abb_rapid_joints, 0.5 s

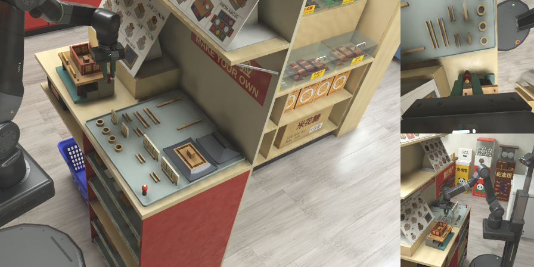R joints -17 32 86 -1 62 122, 541 74 165, 1 -1 -100, -97 26 -1, 17. Torso joints 487. Base. Camera -240 -1009 1179, 57 44 -69, 70 -70 12
MoveAbsJ [-16.6,31.7,85.8,-0.6,62.2,121.7], vmax, fine, tool0;
g_MoveTo 17.4;
Set_torso [487.0];
Set_base [0.0,0.0,0.0];

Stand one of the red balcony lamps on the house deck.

MoveAbsJ [-29.5,32.4,78.6,-0.3,68.8,134.4], vmax, fine, tool0;
g_MoveTo 0.0;
